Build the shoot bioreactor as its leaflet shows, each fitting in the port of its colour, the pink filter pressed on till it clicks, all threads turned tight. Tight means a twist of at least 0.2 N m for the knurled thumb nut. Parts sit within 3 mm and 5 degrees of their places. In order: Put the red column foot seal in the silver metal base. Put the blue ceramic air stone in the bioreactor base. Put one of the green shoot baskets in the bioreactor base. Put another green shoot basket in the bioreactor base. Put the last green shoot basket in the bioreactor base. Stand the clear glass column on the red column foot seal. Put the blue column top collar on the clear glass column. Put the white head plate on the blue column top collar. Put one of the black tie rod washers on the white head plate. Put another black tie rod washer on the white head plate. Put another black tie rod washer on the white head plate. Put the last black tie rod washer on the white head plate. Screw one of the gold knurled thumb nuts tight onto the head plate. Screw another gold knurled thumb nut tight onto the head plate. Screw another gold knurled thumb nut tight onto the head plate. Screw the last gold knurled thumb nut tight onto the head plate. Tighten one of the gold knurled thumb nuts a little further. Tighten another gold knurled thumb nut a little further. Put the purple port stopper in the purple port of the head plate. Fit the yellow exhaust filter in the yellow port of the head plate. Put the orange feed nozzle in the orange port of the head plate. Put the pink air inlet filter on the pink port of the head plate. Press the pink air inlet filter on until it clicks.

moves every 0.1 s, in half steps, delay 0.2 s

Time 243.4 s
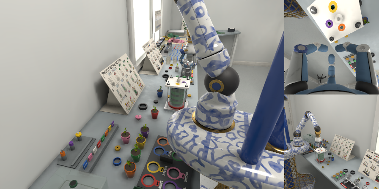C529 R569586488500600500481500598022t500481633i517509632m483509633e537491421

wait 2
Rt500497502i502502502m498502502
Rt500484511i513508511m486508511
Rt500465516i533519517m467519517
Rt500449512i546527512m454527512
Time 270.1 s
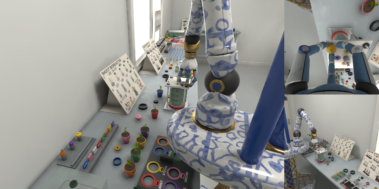C529 R560600463500600501421500562031t500476647i520512647m480512646e554480405

R500500500500382500500
R500500500502382499500
R500500500502382499500t500502499i499500500
R500500500499382498500t500506499i496497500m504498500
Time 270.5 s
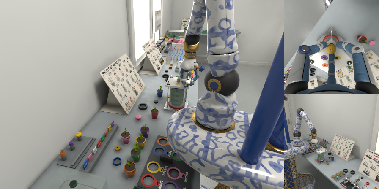C529 R560601463500600501402500482031t500476647i520512647m480512646e557480406

R500502500499384498500
R500502500500442500500t500502500i495497500m504498500
R499500498500532500500t500499500i499500500m504497500
R499498498500594500500t500501500i499499500m500499500
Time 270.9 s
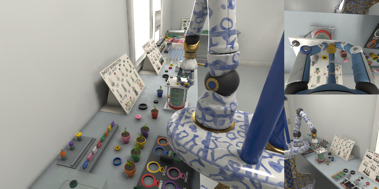C529 R560601463500600500437500423024t500480647i517510647m483510647e559480406

R500500500500616500500t500506498i494497497m505497497e483502498
R501500502501620502500t500511496i488494494m509494495
R498498501501620502500t500513494i485492492m513491492
R500498500501618502500i486492493
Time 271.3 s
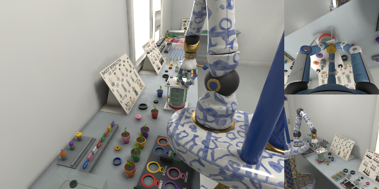C529 R560601463500600501401500486022t500480647i516509647m484510646e556480406

R500498500498618501500m512492493
R500498500498618501500i487492493
R500498500500618500500t500511495
R500496500501618502500e476502497
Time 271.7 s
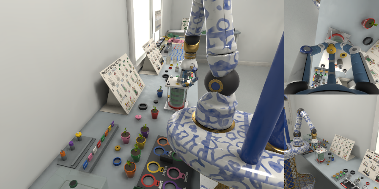C529 R560601463500600500418500557021t500481646i516509646m484510646e554480406

R500496500501618502500
R500498500500618500500
R500498500500618500500
R500498500501618502500
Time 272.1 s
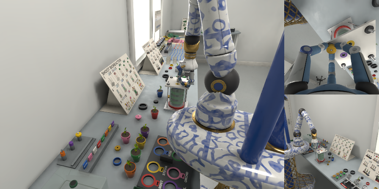C529 R561601463500600501499499600021t500481646i516509646m484510646e548482406

R500498500501618502500i488492493m512491493e457514496
R499498498501618502500
R499498498500618500500
R499498498498618501500
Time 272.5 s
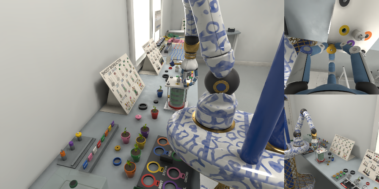C529 R561601463500600501574499567021t500481646i516509646m484510646e539484405

R500498500499618503500e432532505
R500498500501618502500
R499498498500618500500
R500498500500616500500
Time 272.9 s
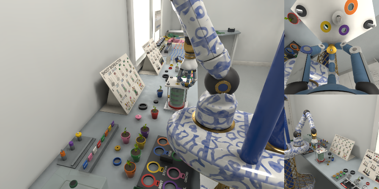C529 R561601463500600501600500499021t500481646i516509646m484510646e529489406

R500498500500616500500
R499500498501618502500m511490493
R500500500499618503500
R500498500498588501500
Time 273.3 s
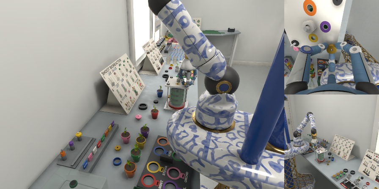C529 R561601463500600501557501418021t500481646i516509646m484510646e513501408

R498498501500544500500
hold
R500498500500500500500
Rm510491494
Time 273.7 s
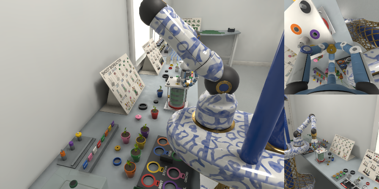C529 R561601463500600501519501402021t500481646i516509646m484509646e508506409

Rt500505498i494496497m505496497
Rt500499500i500500501m500501500
Ri501500500m499500500
Rt500498500i502501500m499500500
R500500500t500498500i502501499m498500500
Rt500498500m498501500
hold
